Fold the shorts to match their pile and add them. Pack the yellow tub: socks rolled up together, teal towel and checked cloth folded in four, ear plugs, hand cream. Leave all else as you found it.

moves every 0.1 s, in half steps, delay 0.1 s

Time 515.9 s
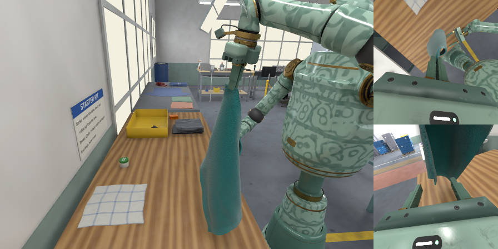C521 R553631434491521403400500509070e606589532 L540526407487598516576500565004e594495348

R500508470500500500503
R499510463
R499512463501500501497
R499512460
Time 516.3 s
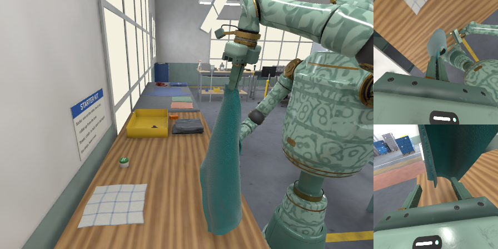C521 R553633428492521403400500509073e606590527 L540526407487598516576500565004e594495348

R499512460500500500500
R499512460
R500514462
R500512465
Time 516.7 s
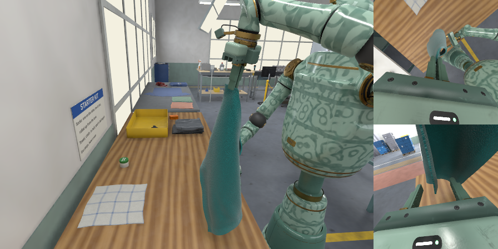C521 R552635419492520402400500508067e605591517 L540526407487598516576500565004e594495348

R499510469500500500503
R499506482
R500502494503502500495
hold
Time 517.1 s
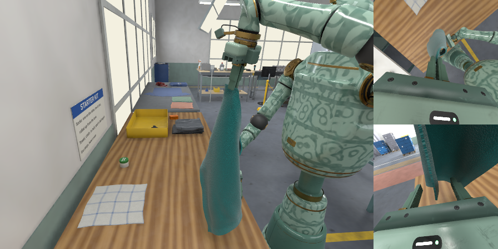C521 R552637413492520402400500508069e604591509 L540526407487598516576500565004e594495348

R501498501500500500500
hold
hold
hold
R500498500500500500467
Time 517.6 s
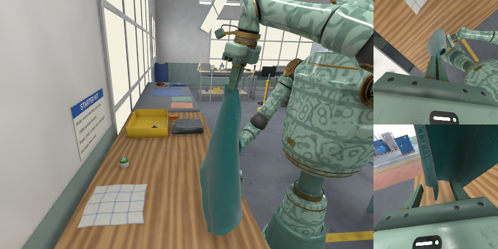C521 R552637413492521403400500509066e604591510 L540526407487598516576500565004e594495348

R500498500499500499460
R500498500499500499460
R500498500500500500464
hold
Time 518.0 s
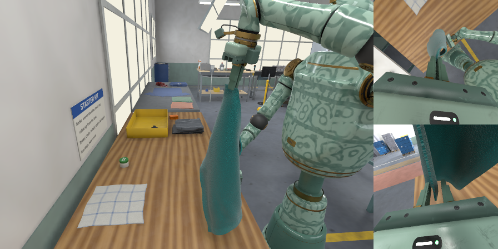C521 R552637413492521402400501509021e604591509 L540526407487598516576500565004e594495348

hold
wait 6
R501500499
hold
hold
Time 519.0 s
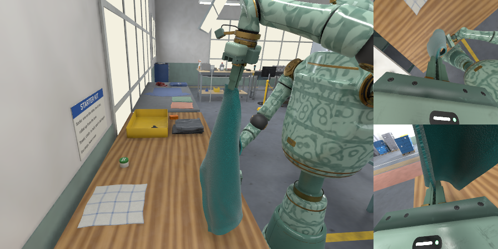C521 R552637413492521403400500509003e604591509 L540526407487598516576500565004e594495348

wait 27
R499498511503500500500e493496520 L503500497499494499500
R499496523506500500500 L503504494499486499500
R499494528506498500500 L503504494497484497500
R500496527506498500500 L503504494497482497500
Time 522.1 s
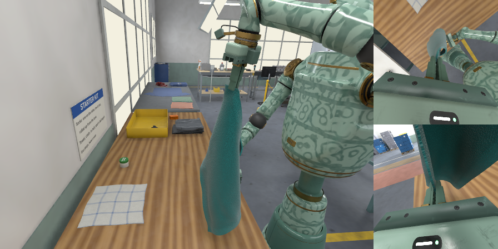C521 R552637415491523403400500509003e603590513 L540527406487598515573500568004e595494348

R499496525506500500500 L502504493497482497500
R500494524507500499500 L503504492497482497500
R499494525507498499500 L503504492499484496500
R499494525506498500500 L502506493499484496500
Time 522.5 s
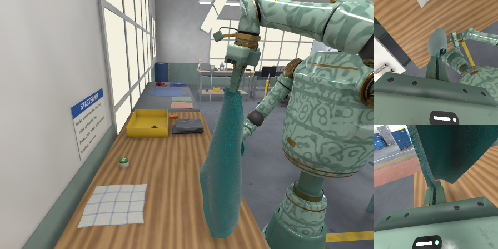C521 R552636421492528404400500508003e602589520 L540528405487599511564499577004e595493348

R498494524506498500500 L502506493497482497500
R499494525507498499500 L505504493497482497500
R499494525507498499500 L505504493497482497500
R499492525506500500500 L503506494497482497500
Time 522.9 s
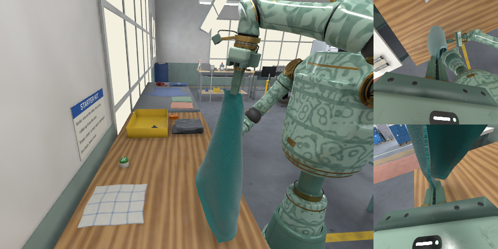C521 R551635427493533406400500507003e600587526 L541529403489599509553499585004e596492348

R499492525506498500500 L502508493497482497500
R497492527507498499500e484480530 L502506493499482496500
R497492527507498499500e483478529 L503506492499480496500
R499492525507498499500 L505506493497480497500
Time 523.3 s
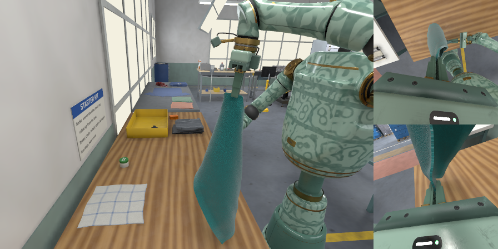C521 R550634432494537407400500506003e598584533 L541531402491599506541499591004e596491348

R499492525508500500500 L505506493497482497500
R499492525508500500500 L503506494497482497500
R497490527507498499500 L502506493499480496500
R497492527507498499500 L502508493499480496500
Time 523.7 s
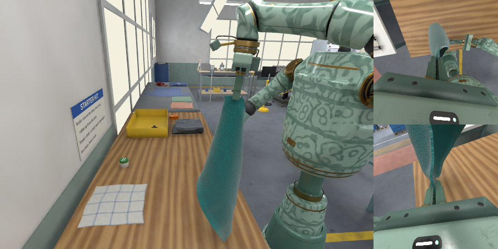C521 R550632438494543410400500506003e595579539 L541533400493600503528499596004e597489349

R497490527508498500500 L503508492499480496500
R499490525508498500500 L505508493499480496500
R497490527508498500500 L503506494500478494500
R497490527508498500500 L503508494500478494500
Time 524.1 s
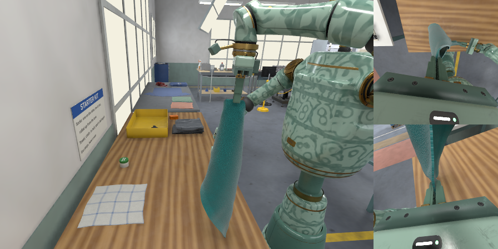C521 R549630444495548413400500505003e593575544 L542535399496600501514499599004e597488349

R496488528508498500500 L502508493500480494500
R497488527510498499500 L503510492500480494500
R497488527510498499500 L503510494502478493500
R497488527510498499500e488470519 L503510494503478494500
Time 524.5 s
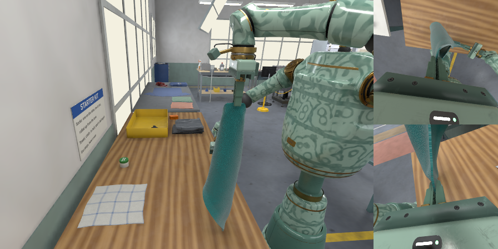C521 R548628450496554416400499504003e592570548 L542537397500600501498499600004e597488349

R497488527508498500500e489470518 L503508494502478496500
R496486528508498500500 L503508494500478494500
R496486528510498499500 L503510494502480493500
R496486528510498499500 L503510494502480493500
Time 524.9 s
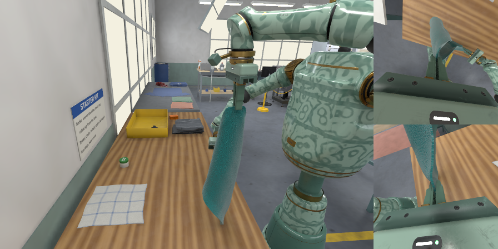C521 R547625456497560420400499503003e590563553 L542539396504600503481498598004e597488349

R497486527510498499500 L503510494500478494500
R497484527510498499500 L503510494500478494500
R496484525510498499500 L503512494503478494500
R496486525508496500500 L503512494503478494500
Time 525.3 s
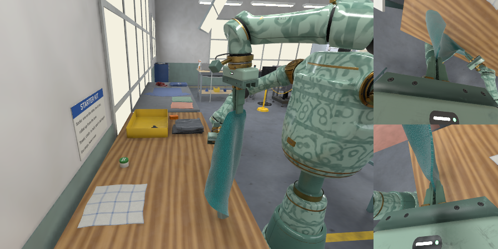C521 R546622462498566425400500502003e589558556 L543542395509600505466498594004e597488349

R497490514506498500500 L502506496500486497500
hold
hold
hold
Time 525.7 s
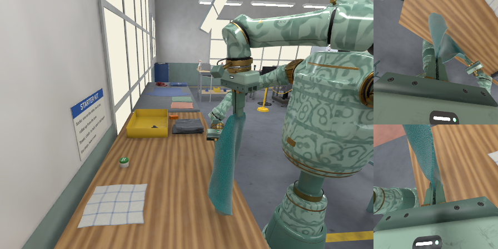C521 R545620466499569428400500501003e588555558 L543544394510599507457498590004e597489349

R499492511503498500500 L503506497502490496500
R496486522508498500500 L504512496502482493500
R496482525510498499500 L503512494502478493500
R498482524510498499500 L503512494500478494500
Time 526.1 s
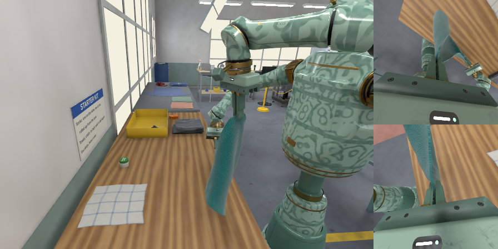C521 R545619468499571430400499501003e588553559 L543545394513599508451499587004e597489349

R496484522511498501500 L503514494503478494500
R496484522511498501500 L504514496504478496500e502518485
R498484521513498499500 L503514497506478497500e501524480
R498484521513498499500 L503514497506478497500e502522482
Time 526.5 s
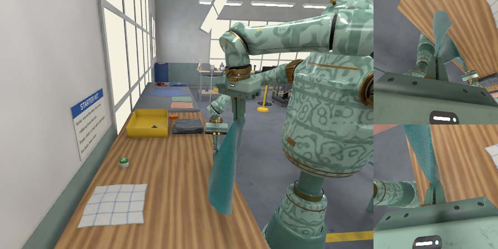C521 R544615473500576435400500499003e587548561 L544548393515598512437500578004e597491347

R496482522514498501500 L504514496506480497500e503514486
R496482522514498501500 L504514496504480496500e506508489
R498482521511498501500 L503512497504478496500
R496482520511498501500 L503514497506480497500
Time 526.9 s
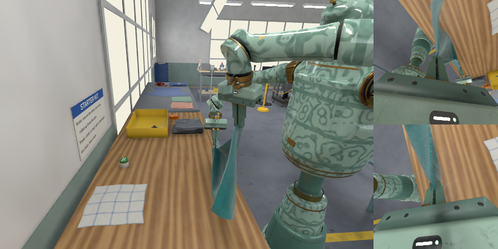C521 R543612478500583444400499498003e586543562 L544551392515597519426499567004e598494344

R498482518513498499500 L506516497506480497500
R498482518513498499500 L506516497504480496500
R498480518511498501500 L504516496504480496500
R498482518511498501500 L504516496506480497500e507524480
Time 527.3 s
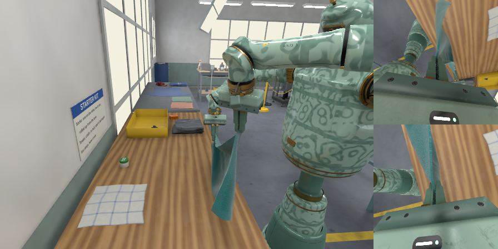C521 R542608482501587451400500497003e586539563 L545555391514596524417498555004e599496341

R496480517511498501500 L504516496506480497500e508526479
R497480514511498501500 L504516496504480496500e508516485
R498480513511498501500 L504516496504482496500
R499480514511498501500 L504518499506482497500
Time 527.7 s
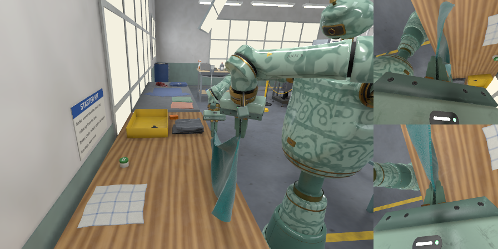C521 R541604486501591459400499496003e585535563 L546559390513594530409499542004e601501337

R499480514513498499500 L506518497504482499500
R498478513513498499500 L504518496503482497500
R497478511511498501500 L504520496504482496500
R497478511511498501500e492474494 L503520497506482497500
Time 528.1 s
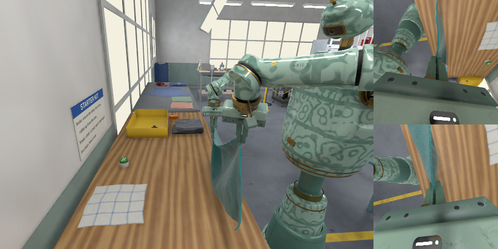C521 R540599489501594467400500495003e584531562 L546563390511593535405500530004e603503335

R498476510514498501500 L503522497506482500500
R498476510517498501500 L504522496506482500500
R498476510517498501500 L504524496506482500500
R498472510514498501500 L504526496506482500500
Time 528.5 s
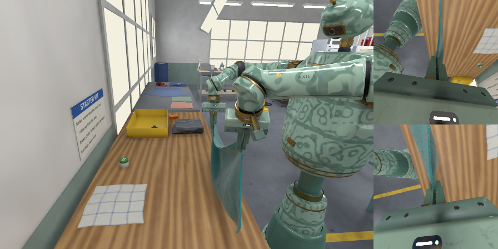C521 R539595491501597477400500494003e582526561 L547568389507592540401500517004e605506331

R499472511514498501500 L503528497504484499500
R498472510514498501500 L503528497504484499500
R498472507514498501500 L504530496504484502500
R498472507515498502500 L504530496504482502500
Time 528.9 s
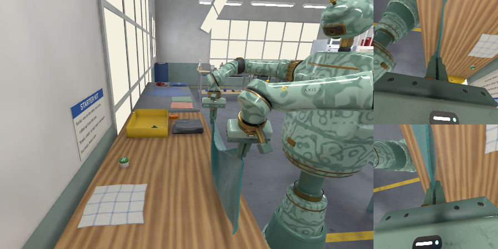C521 R539589493501599487400500493003e580521558 L547574388502590544400500505004e608509329

R501470507517498501500 L503530494506482500500
R501470507514498501500 L504528496504486499500
R498482504508498500500 L503518497503490500500
hold
